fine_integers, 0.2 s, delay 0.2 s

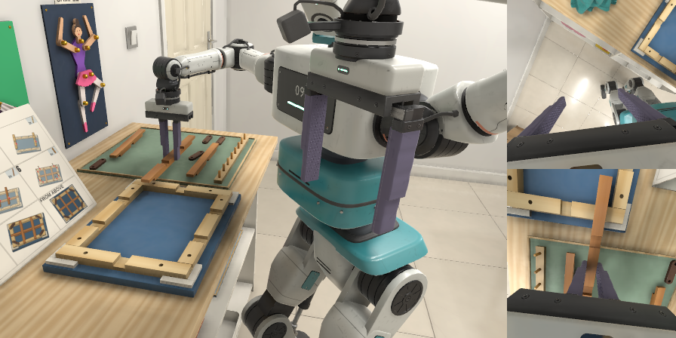R 300 -441 74, 0 -1 -100, 78 -63 1, 23. L 300 322 313, 0 0 -100, 0 -100 0, 128. Base. Camera 602 649 537, -43 -80 -41, -89 46 3
29956,-44055,7443,28300,13482,-17,2293,30020,32223,31296,-31414,-26,-26,12800,0,0,0

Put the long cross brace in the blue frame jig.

34023,-35066,7448,28358,13371,-17,0,30039,32230,31282,-31420,-27,-23,12800,-1,1,0
